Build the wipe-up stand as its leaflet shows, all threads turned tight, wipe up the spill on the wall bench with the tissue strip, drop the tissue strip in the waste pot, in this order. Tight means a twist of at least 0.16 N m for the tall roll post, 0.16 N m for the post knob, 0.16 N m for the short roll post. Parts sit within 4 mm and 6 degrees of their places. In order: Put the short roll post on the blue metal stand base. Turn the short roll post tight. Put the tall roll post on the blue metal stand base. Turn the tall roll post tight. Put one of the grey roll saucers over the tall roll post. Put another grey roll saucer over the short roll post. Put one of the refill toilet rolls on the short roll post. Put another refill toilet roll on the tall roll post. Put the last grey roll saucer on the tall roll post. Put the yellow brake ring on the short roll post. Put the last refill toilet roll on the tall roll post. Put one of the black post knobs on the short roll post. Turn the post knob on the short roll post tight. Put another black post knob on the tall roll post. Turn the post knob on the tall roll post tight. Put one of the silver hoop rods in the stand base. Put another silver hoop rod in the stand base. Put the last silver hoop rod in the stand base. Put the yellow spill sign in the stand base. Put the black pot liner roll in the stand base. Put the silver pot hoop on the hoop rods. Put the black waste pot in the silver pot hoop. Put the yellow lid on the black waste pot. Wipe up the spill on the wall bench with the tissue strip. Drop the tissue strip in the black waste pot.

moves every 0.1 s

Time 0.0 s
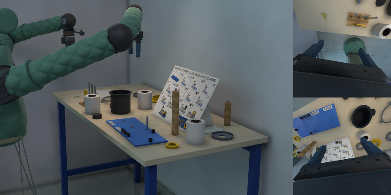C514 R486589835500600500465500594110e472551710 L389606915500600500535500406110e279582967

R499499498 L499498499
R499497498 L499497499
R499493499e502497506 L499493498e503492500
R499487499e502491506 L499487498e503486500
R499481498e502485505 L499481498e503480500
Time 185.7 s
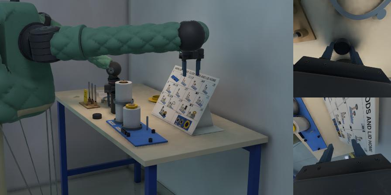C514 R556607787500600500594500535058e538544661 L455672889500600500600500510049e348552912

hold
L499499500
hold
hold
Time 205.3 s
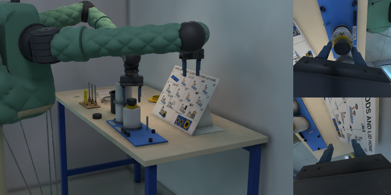C514 R556607787500600500594500535058e538544662 L484639785500600500401500485062e416534879

L498499500500442500500
L499498500501441500500e504502497
L498499500500441500500
L499499500500441499500e503501497
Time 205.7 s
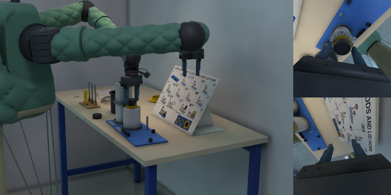C514 R556607787500600500594500535058e538544662 L484639785500600500444500417062e416534879

L498499500500440499500
L499498500500441500500e502501499
L498499500500441500500
L499499500500443500500e503502498
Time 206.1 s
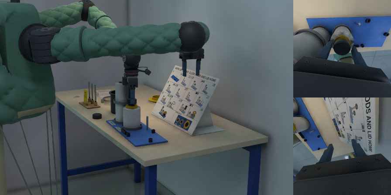C514 R556607787500600500594500535058e538544662 L484639785500600500525500403062e416532878

L498499500500442500500
L499498500500442499500e503501497
L499498500500442499500
L499498500500441500500e503501498
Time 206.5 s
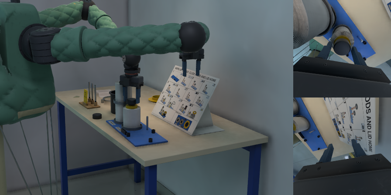C514 R556607787500600500594500535058e538544662 L484639785500600500589500454062e416531878

L498499500500442500500
L498498500500445500500e502501499
L498499500500465500500
hold
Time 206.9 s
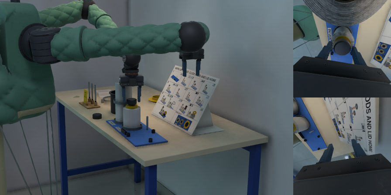C514 R556607787500600500594500535058e538544662 L484639785500600500597500523062e417530877

hold
L499499500500500499460
L499499500500500499460
L498499500500500500460
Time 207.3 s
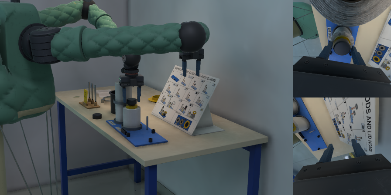C514 R556607787500600500594500535058e538544662 L484639785500600500597500525049e417530877

L498498500500500500460
L498498500500500500490
L498498500500500500490
L498498500500500500490
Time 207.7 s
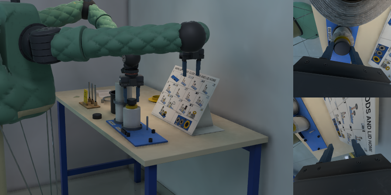C514 R556607787500600500594500535058e538544662 L484639785500600500597500525049e416530877

hold
hold
hold
hold
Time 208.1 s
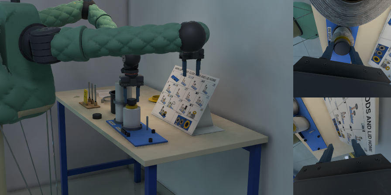C514 R556607787500600500594500535058e538544662 L484639785500600500597500525049e416530877

L499498500500523500500
L499498500500547500500e502508500
L498498500500557500500
L498498500500558500500e503507498
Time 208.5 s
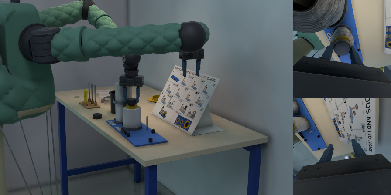C514 R556607787500600500594500535058e538544662 L484639785500600500596500473049e416531878

L498498500500558501500
L498499500500558501500e503508499
L498499500500559500500
L498499500500559500500e503508499
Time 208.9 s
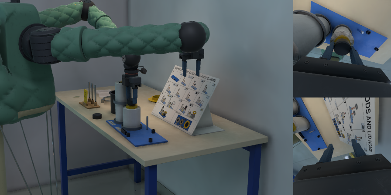C514 R556607787500600500594500535058e538544662 L484639785500600500544500410049e416532878

L498499500501557501500
L498499500501558500500e503507499
L498499500500559500500
L498499500501558500500e502506500
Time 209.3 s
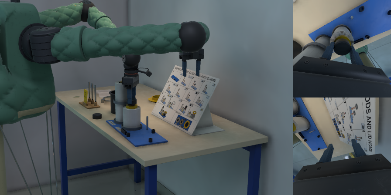C514 R556607787500600500594500535058e538544662 L484639785500600500464500407049e416534879

L498499500501559500500
L499499500501558500500e504505497
L498499500500558500500
L498499500500559500500e503505498
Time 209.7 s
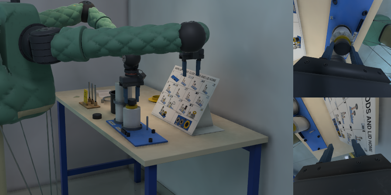C514 R556607787500600500594500535058e538544662 L484639785500600500407500464049e416535879

L498499500500559500500
L499499500501559500500e503506499
L498499500500558500500
L498499500500558500500e502505499
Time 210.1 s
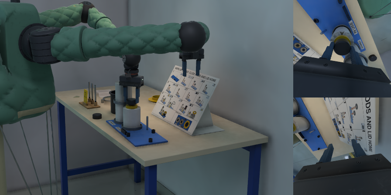C514 R556607787500600500594500535058e538544662 L484639785500600500411500546049e416535879

L498499500500558500500
L499499500500558500500e503504498
L499499500500559500500
L498499500500559500500
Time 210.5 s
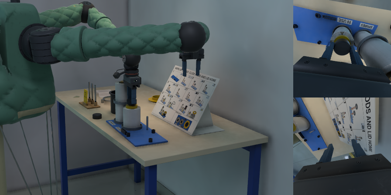C514 R556606787500600500594500535058e538544662 L484639785500600500474500596049e416535879

L498499500500559500500e502506499
L499499500500558500500
L499499500500559500500
L498499500500554500514e503506498
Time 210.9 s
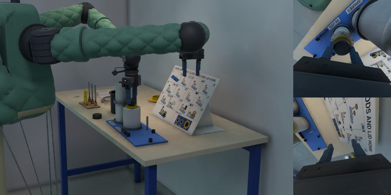C514 R556607787500600500594500535058e538544662 L484639785500600500554500584049e415537880

L498499500500535500500
L498499500500514500500
L499498500
hold
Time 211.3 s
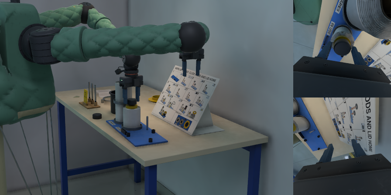C514 R556607787500600500594500535058e538544662 L484639785500600500578500562063e415536880

hold
hold
L499499500500476500500
L499499500500453500500e504504497
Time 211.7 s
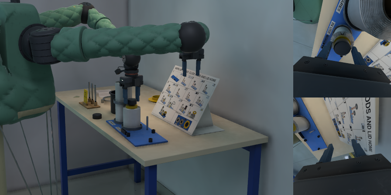C514 R556607787500600500594500535058e538544662 L484639785500600500570500572063e415536880

L498499500500443500500
L498498500500442500500
L498499500500441500500e502504499
L499498500501442500500
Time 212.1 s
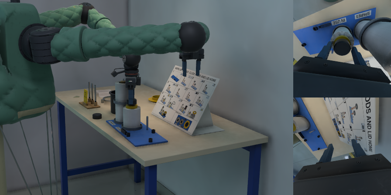C514 R556607787500600500594500535058e538544662 L484639785500600500496500600063e415536880

L499498500501441500500e503501498
L499499500500442499500
L499499500500441499500e502503499
L498499500500442500500
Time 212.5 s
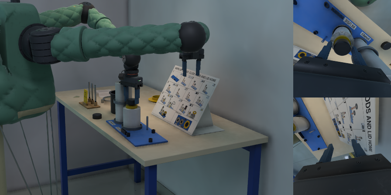C514 R556607787500600500594500535058e538544662 L484639785500600500422500563063e416536879

L499498500500442500500e502502499
L498499500500441500500
L499498500500443500500e502502499
L498499500500441500500
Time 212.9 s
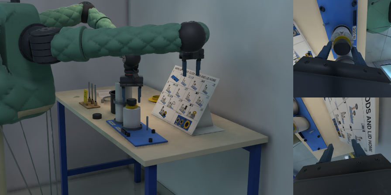C514 R556607787500600500594500535058e538544662 L484639785500600500401500486063e416535879

L499498500501441500500e503501498
L498499500501441500500
L499498500500443499500e503502497
L498499500500443499500
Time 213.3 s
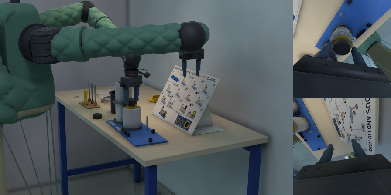C514 R556607787500600500594500535058e538544662 L484639785500600500445500416063e416534879

L499499500500443500500e503503498
L498499500500441500500
L499498500500441499500e502502499
L499499500500441499500
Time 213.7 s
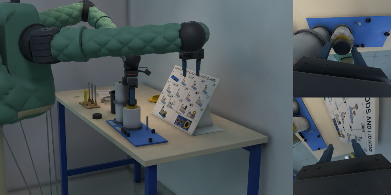C514 R556607787500600500594500535058e538544662 L484639785500600501525501403063e416533878

L499499500500442500500e503502498
L498499500500442500500
L499498500500442499500e502502499
L498498500500441499500e501501500
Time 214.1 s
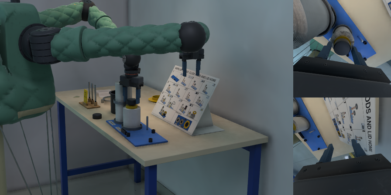C514 R556607787500600500594500535058e538544662 L484639785500600500589500453063e417532878

L498498500500442499500
L499498500500446500500e502502499
L499499500500464500500
hold
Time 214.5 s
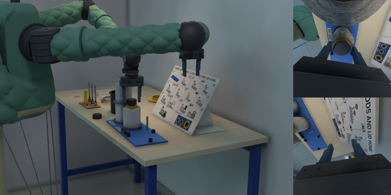C514 R556607787500600500594500535058e538544662 L484639785500600500597500522063e417531877

hold
L499498500500500500460
L499498500500500500460
L498498500500500500460
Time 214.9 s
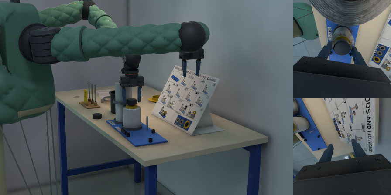C514 R556607787500600500594500535058e538544662 L484639785500600500597500524057e417531877

L498499500500500499460
L498499500500500500490
L499499500500500500490
L498499500500500500490
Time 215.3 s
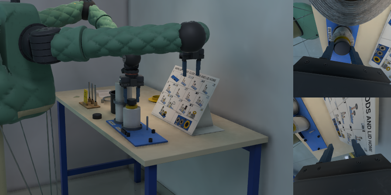C514 R556607787500600500594500535058e538544662 L484639785500600500597500524048e417531877

hold
hold
hold
hold
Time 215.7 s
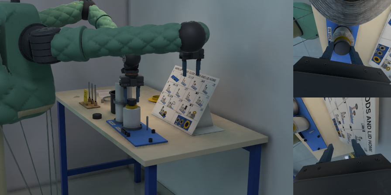C514 R556607787500600500594500535058e538544662 L484639785500600500597500524048e417531878

hold
L498499500500523500500e501506501
L498499500500547500500
L499499500500557500500e502508500
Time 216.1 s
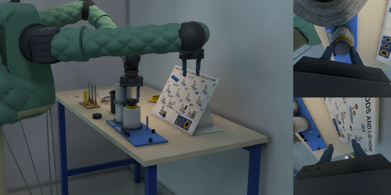C514 R556607787500600500594500535058e538544662 L484639785500600500600500493048e416532878

L499499500500558500500
L498499500500559500500e501507501
L498499500500560500500
L499499500500559501500e502507500
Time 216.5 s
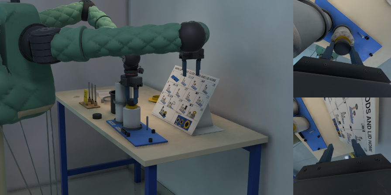C514 R556607787500600500594500535058e538544662 L484639785500600500561500421048e416533878

L499499500500557501500
L498499500500558501500e502506500
L498499500500559500500
L499499500500559500500e502506500
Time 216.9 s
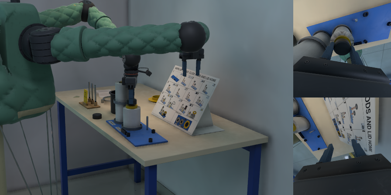C514 R556607787500600500594500535058e538544662 L484639785500600500483500401048e416534879

L499499500500559500500
L499499500500558500500e503505498
L498499500500559500500
L498499499500558500500
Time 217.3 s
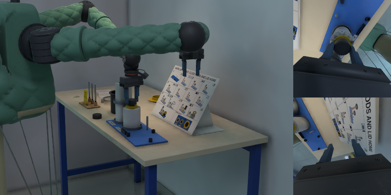C514 R556607787500600500594500535058e538544662 L484639785500600500416500446048e416534879

L498499500500559500500e503507498
L498499500500559501500
L498499499500559500500e503504498
L498499500500559500500
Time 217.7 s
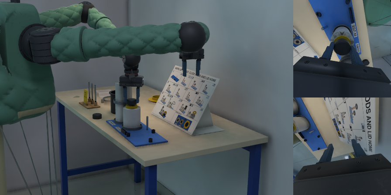C514 R556607787500600500594500535058e538544662 L484639785500600500404500526048e416535879

L498499500500559501500
L498499500500558500500e503506498
L498499500501558500500
L498499499501558500500
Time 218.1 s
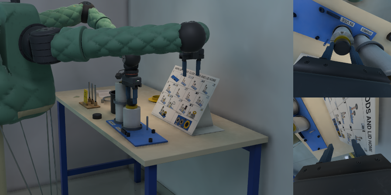C514 R556607787500600500594500535058e538544662 L484639785500600500455500589048e416535879

L498499500500559500500e503506498
L498499500500558501500
L498499500501559500500
L498499500501559500500e502507500
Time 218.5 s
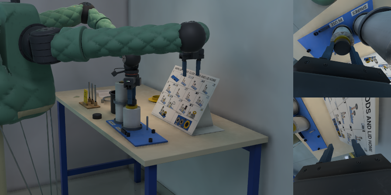C514 R556607787500600500594500535058e538544662 L484639785500600500535500594048e415536880

L498499500500555500514
L498499500500536500500
hold
hold
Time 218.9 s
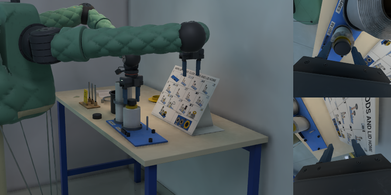C514 R556607787500600500594500535058e538544662 L484640785500600500578500563062e415537880

hold
hold
L499499500500478500500e504500496
L499499500500457500500
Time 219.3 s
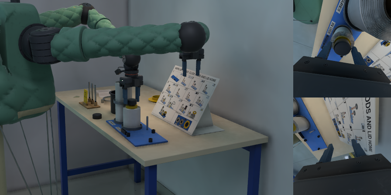C514 R556607787500600500594500535058e538544662 L484640785500600500571500570062e416537880

L499498500501445500500
L499498500501445499500e502505500
L499498500500444499500e502502499
L498499500500445499500
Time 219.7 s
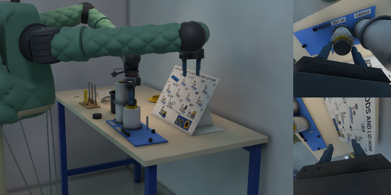C514 R556606787500600500594500535058e538544662 L484640785500600500500500600062e416536879

L498499500500446500500e502504499
L499498500500446500500
L499498500500444500500e502503499
L499499500500444500500
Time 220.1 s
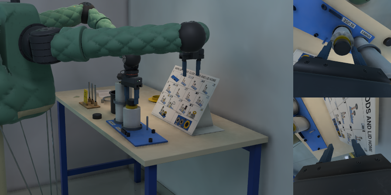C514 R556607787500600500594500535058e538544662 L484640785500600500429500570062e416536879

L499498500500446500500e502502499
L498498500500445500500
L498498500501445499500e503502498
L498499500501444500500e503503498
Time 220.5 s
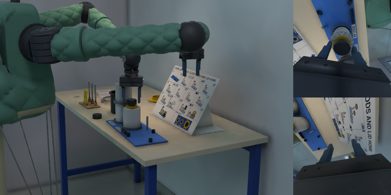C514 R556607787500600500594500535058e538544662 L484640785500600500400500499062e416535879

L499499500500445500500
L499499500500445500500e503504498
L499499500500445499500
L499498500500445499500e502502499
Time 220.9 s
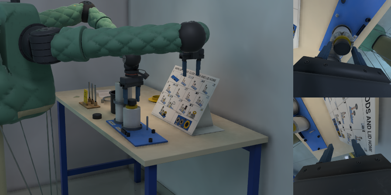C514 R556607787500600500594500535058e538544662 L484639785500600500431500428062e416534879

L498499500500445500500
L498498500500448500500e502503499
L498499500500466500500
hold
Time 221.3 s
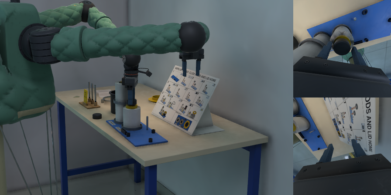C514 R556607787500600500594500535058e538544662 L484639785500600500490500400062e416534879

L499499500
L499499500500500500479
hold
hold
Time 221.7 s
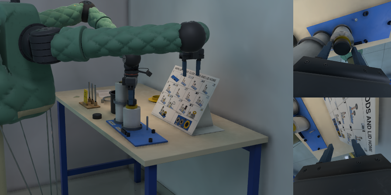C514 R556607787500600500594500535058e538544662 L484640785499600500492500400057e416534879

hold
hold
hold
hold
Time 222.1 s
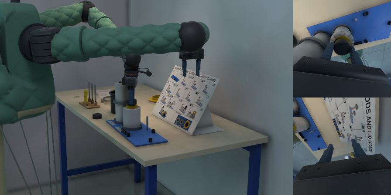C514 R556607787500600500594500535058e538544662 L484640785499600500492500400049e416534879

L498499500500500499504
hold
hold
hold
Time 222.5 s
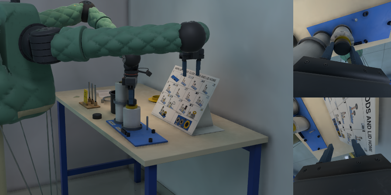C514 R556607787500600500594500535058e538544662 L484640785500600500492500400049e416534879

hold
hold
hold
hold
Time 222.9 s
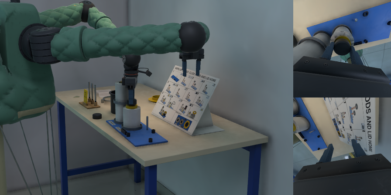C514 R556607787500600500594500535058e538544662 L484640785500600500492500400049e416534879

L498499500500522500500e502503499
L498499500500544500500
L498499500500555500500
L498499500500556500500e501508501
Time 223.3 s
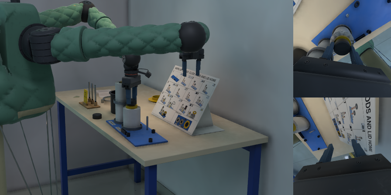C514 R556607787500600500594500535058e538544662 L484640785500600500447500415049e416534879

L498499500500556501500
L498499500500556501500e504505497
L498499500500555500500
L498499500500554500500e503506498
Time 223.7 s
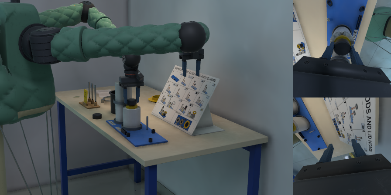C514 R556607787500600500594500535058e538544662 L484640785500600500402500478049e416535879

L498499500500556501500
L498499500500555501500e502506500
L498499500500555501500
L498499500500555501500e503505498
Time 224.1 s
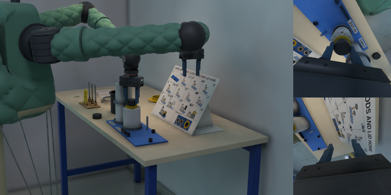C514 R556607787500600500594500535058e538544662 L484640785500600500416500554049e416536879

L498499500500556501500
L499499500500554500500
L499499500500536499500e502507500
L500499500500515499490
